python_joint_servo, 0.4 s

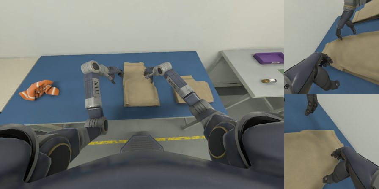R joints 25 42 -59 70 37 -55 -2, 603 -82 282, 3 2 -100, 86 50 3, 77, tips 15 4 126, 21 95 127, 4 98 126, -13 96 122, -28 96 106. L joints 4 29 2 84 25 -83 -40, 561 156 338, 3 -2 -100, -78 62 -3, 62, tips 15 -9 124, 21 -86 125, 4 -87 125, -13 -87 122, -27 -90 109. Torso joints 648. Base. Head -3 60. Camera 100 -3 904, 49 -3 -87, -5 -100 0
right.servo_j([0.444, 0.738, -1.037, 1.214, 0.646, -0.954, -0.037])
right.gripper.move(0.077)
right.move_thumb(0.015, 0.004, 0.126)
right.move_index(0.021, 0.095, 0.127)
right.move_middle(0.004, 0.098, 0.126)
right.move_ring(-0.013, 0.096, 0.122)
right.move_little(-0.028, 0.096, 0.106)
left.servo_j([0.061, 0.498, 0.031, 1.472, 0.440, -1.454, -0.701])
left.gripper.move(0.062)
left.move_thumb(0.015, -0.009, 0.124)
left.move_index(0.021, -0.086, 0.125)
left.move_middle(0.004, -0.087, 0.125)
left.move_ring(-0.013, -0.087, 0.122)
left.move_little(-0.027, -0.090, 0.109)
torso.move(0.648)
base.move(0.000, 0.000, 0.000)
head.move(-0.051, 1.051)

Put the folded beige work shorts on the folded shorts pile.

right.servo_j([0.490, 0.789, -1.027, 1.146, 0.970, -0.967, -0.483])
right.gripper.move(0.073)
right.move_thumb(0.015, 0.003, 0.124)
right.move_index(0.021, 0.088, 0.125)
right.move_middle(0.004, 0.091, 0.125)
right.move_ring(-0.013, 0.088, 0.122)
right.move_little(-0.028, 0.090, 0.109)
left.servo_j([0.091, 0.566, 0.021, 1.310, 0.568, -1.460, -0.939])
left.gripper.move(0.056)
left.move_thumb(0.015, -0.014, 0.124)
left.move_index(0.021, -0.083, 0.125)
left.move_middle(0.005, -0.085, 0.125)
left.move_ring(-0.013, -0.084, 0.122)
left.move_little(-0.027, -0.086, 0.109)
